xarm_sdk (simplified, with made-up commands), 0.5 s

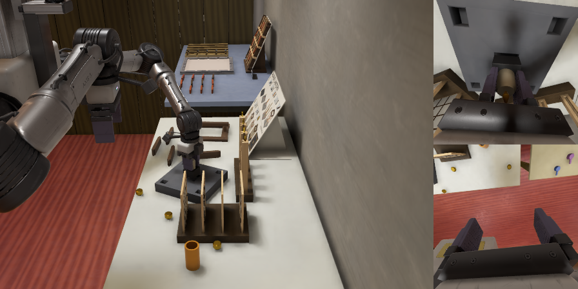R 320 -227 491, 0 0 -100, 9 -100 0, 94. L 441 305 94, 0 0 -100, 54 84 0, 29. Base. Camera 576 -1031 854, -3 89 -45, 100 2 -2
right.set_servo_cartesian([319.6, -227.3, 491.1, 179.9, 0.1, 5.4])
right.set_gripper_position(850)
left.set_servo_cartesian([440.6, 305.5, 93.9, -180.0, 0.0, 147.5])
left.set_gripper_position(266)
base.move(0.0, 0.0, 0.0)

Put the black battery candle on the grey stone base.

right.set_servo_cartesian([319.6, -227.3, 491.2, 179.9, 0.1, 5.4])
left.set_servo_cartesian([441.6, 304.7, 86.7, -179.8, -1.1, 147.5])
left.set_gripper_position(181)
